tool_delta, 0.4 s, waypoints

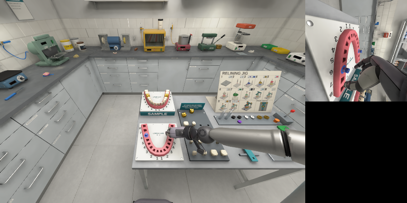R 109 518 313, -6 76 65, -100 -1 -8, 29, tips 13 11 105, 13 69 106, 6 37 59, -8 34 54. Base. Camera 565, 0 67 74, 100 0 0

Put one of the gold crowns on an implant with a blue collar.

R435436540543540572507t499495499i500504500m500500503r500500501 B500500500
